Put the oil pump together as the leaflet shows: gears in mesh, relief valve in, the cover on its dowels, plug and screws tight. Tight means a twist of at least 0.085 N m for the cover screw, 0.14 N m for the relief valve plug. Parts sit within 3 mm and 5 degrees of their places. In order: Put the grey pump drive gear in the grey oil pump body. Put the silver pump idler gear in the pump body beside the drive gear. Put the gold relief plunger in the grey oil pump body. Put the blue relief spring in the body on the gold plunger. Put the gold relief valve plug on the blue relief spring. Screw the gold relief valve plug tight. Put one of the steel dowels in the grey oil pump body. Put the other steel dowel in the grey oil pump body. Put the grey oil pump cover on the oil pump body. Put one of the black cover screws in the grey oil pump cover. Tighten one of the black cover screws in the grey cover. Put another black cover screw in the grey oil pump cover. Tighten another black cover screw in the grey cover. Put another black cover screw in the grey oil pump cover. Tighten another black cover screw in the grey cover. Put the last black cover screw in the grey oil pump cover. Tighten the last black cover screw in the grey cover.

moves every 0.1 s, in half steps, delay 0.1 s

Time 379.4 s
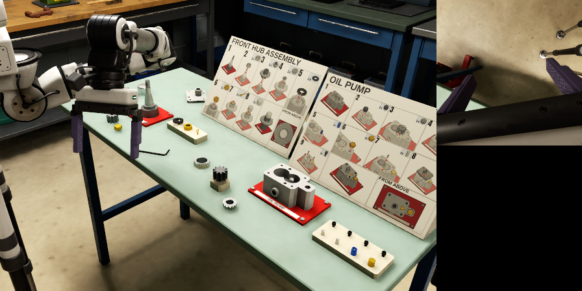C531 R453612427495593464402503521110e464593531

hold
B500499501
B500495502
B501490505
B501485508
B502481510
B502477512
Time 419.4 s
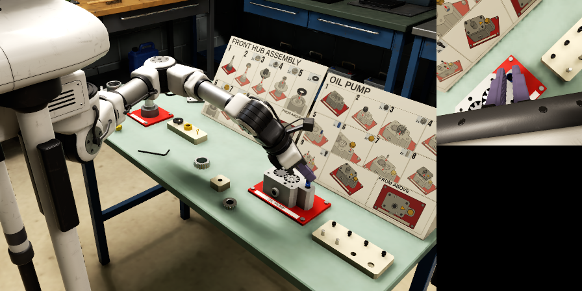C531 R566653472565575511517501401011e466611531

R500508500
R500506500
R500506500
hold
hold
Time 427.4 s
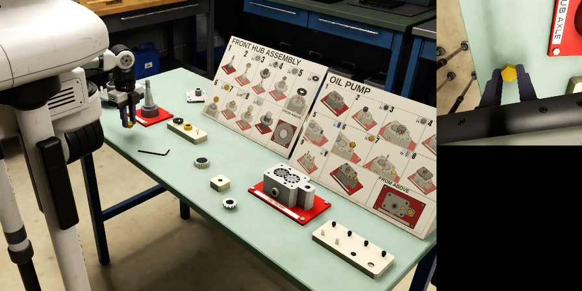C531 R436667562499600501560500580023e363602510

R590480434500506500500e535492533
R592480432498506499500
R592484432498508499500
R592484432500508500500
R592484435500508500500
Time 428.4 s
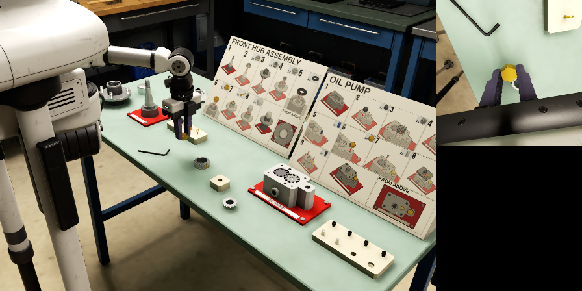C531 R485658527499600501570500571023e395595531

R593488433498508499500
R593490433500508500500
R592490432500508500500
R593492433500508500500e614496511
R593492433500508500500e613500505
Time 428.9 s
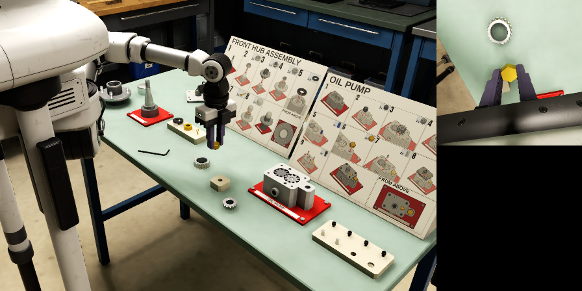C531 R509656510499600500575500566023e424592537

R593492433500508500500
R593492433498508499500
R593494433500508497500
R592496432501506498500
R592498432500506500500
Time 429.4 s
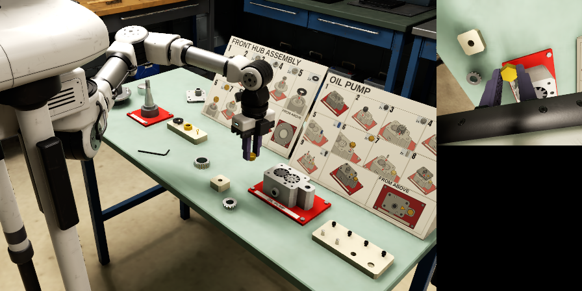C531 R532654495500600500579500561023e448591534

R594500432500506500500
R594502432498506499500e603514453
R590504434e596516449
R577508444501504498500e578514452
R563508455501504498500
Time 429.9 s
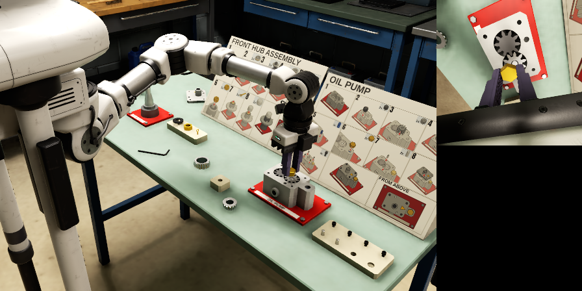C531 R558655476499600500582501557023e480593520

R543508471
R525508484
R511504493
hold
hold
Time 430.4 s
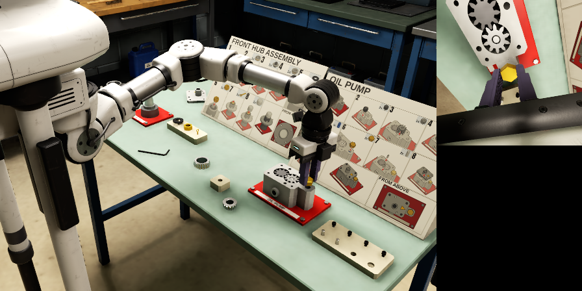C531 R564656472500600500583500556023e486595516

hold
R501502498498502499500
R502506497500502497500
R501508496
R500506497
R500504500
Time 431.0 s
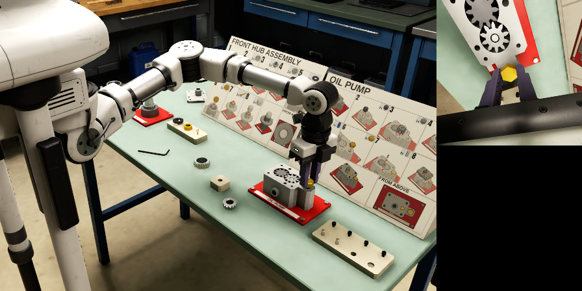C531 R565657471501600500583499556023e486595516

R500504500
R500504500
hold
R500504500
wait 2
R500504500500544500500
R500504500500588500500
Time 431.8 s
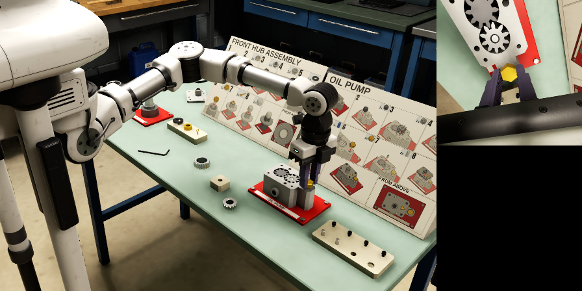C531 R565658471501600500583499556023e486596516

R500504500500610500500
R500504500500612500500
R500504500500612500500
R500504500500610500500
R502504501500610500500
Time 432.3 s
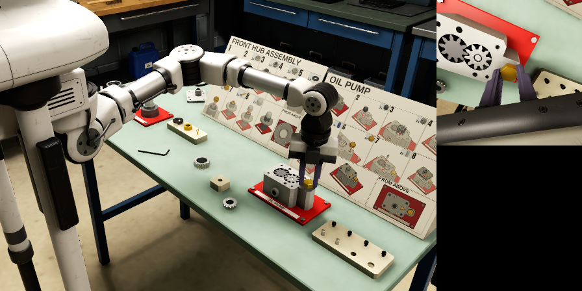C531 R564658471501600500592500461023e487599517

R502504501500612500500
R502504501500612500500
R502504501500612500500
R502504501498612499500e500516503
R502504501500612500500
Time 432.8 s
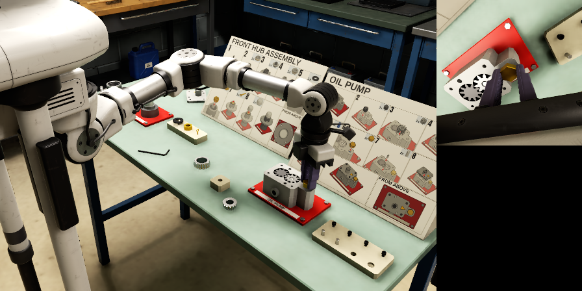C531 R564658471500600500518500402023e487601517

R502504501500610500500
R502504501498610499500
R502504501500612500500
R503504500500612500500
R503504500500610500500
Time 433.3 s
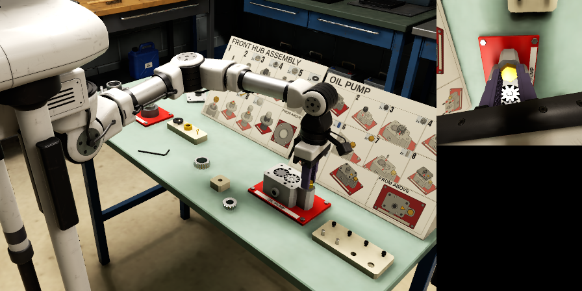C531 R564658471500600500427500431023e487603517

R503504500500610500500
R503504500498612499500e503514500
R503504500500612500500
R503504500500612500500
R503504500498612499500
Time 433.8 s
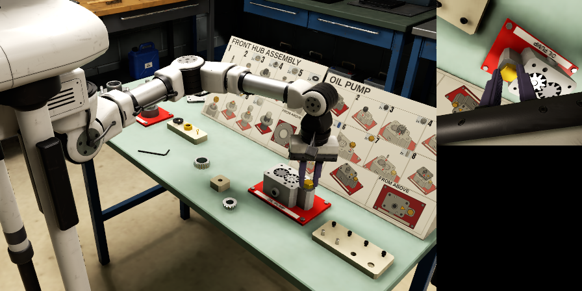C531 R564658471500600500403500523023e487605517

R503504500500612500500
R503504500500610500500
R503504500498610499500
R503504500500612500500
R503504500501612498500
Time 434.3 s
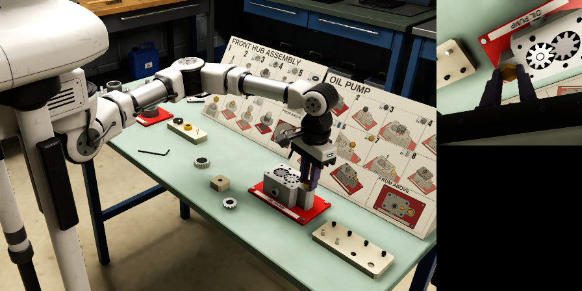C531 R564658471500600500466500594023e487606517

R501504498498604499500
R501504498500568500500e499512502
hold
hold
hold
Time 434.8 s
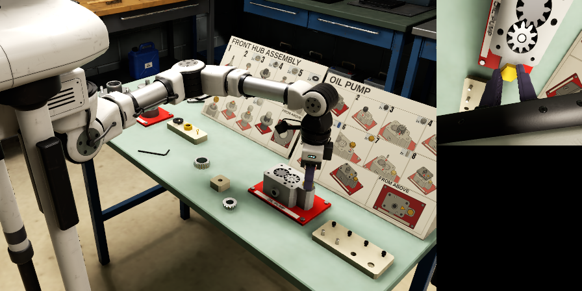C531 R564658471500600500524500597023e487608517

R503504500498500499512
hold
hold
hold
hold
hold
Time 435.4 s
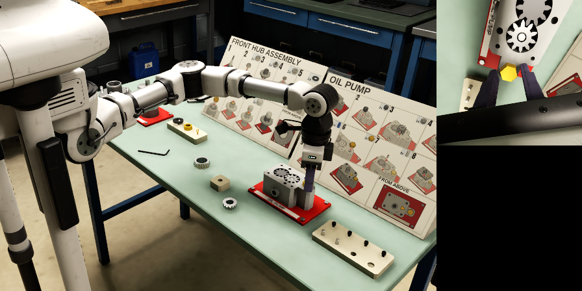C531 R565659471501600500524500597035e487608517

R500500500500476500500
R500500500500434500500
R500500500500402500500
R500498500500390500500
R500498500499388502500
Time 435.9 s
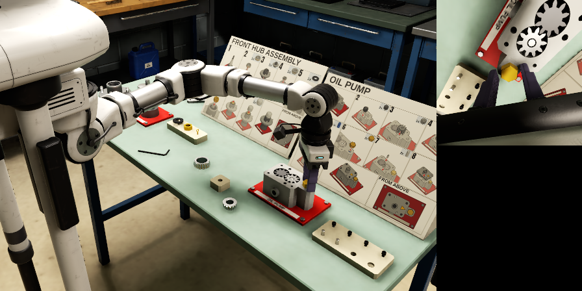C531 R565659471501600500474500597035e487607517

R500500500499388502500
R499502502500388500500
R499500502500390500500
R499500502500390500500e500500500
R502500501500388500500
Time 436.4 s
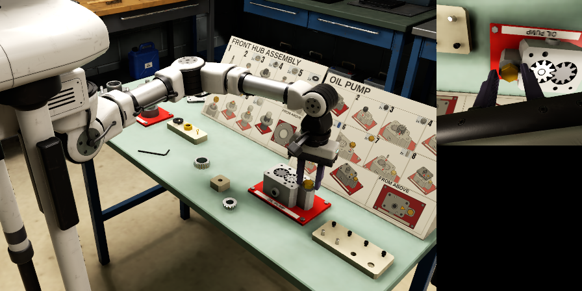C531 R565659471501600500405501530035e487606517

R500500500500388500500
R500498500500388500500
R500500500498388499500
R500500500498388499500
R499500502500388500500
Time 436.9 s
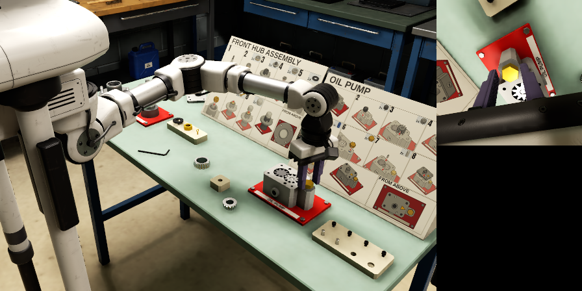C531 R565659471501600500424501435035e487604517

R499500502500388500500
R498500499500388500500e500498500
R498500499499388502500
R500500500499390502500
R500500500500390500500
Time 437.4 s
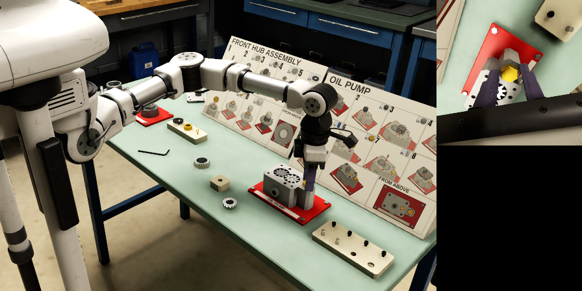C531 R564659471501600500504500400035e487603517

R500500497500388500500
R498500499500388500500
R500500500500388500500
R500500500500388500500
R500500500500388500500
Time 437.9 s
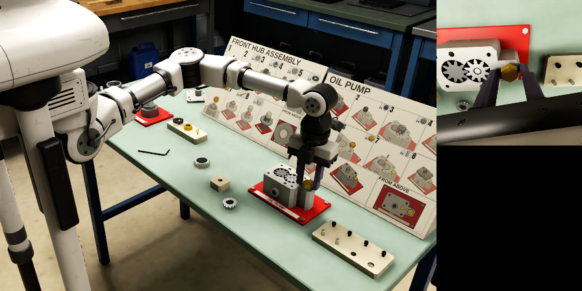C531 R564659471501600500586499450035e486599517

R500500500500388500500e501494498
R500498500500412500500
R501500498500456500500
R500500500
hold
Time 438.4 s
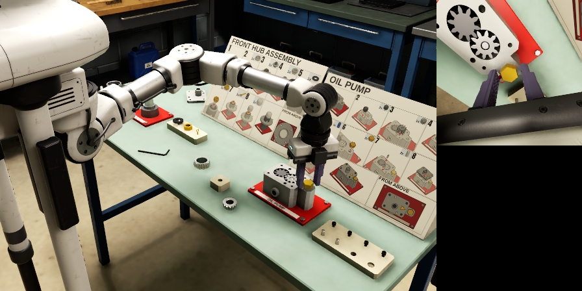C531 R565659471501600500596499527035e486597517

R500500500500500500465
hold
hold
hold
hold
hold
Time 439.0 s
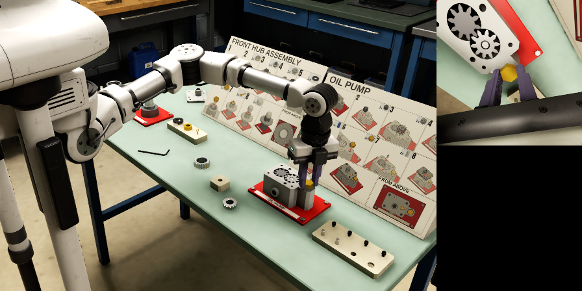C531 R564659471501600500596499527023e486597517

R500500500500524500500
R500500500500568500500
R500500500500600500500
R500500500500610500500
R500500503500610500500
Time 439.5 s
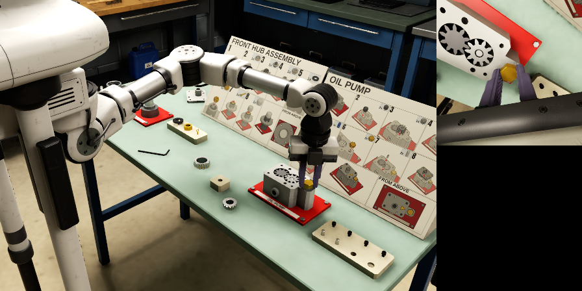C531 R564659471501600500597499477023e486599517

R502500501500612500500
R502500501500612500500
R502500501500612500500
R502500501501612498500
R502500501501612498500
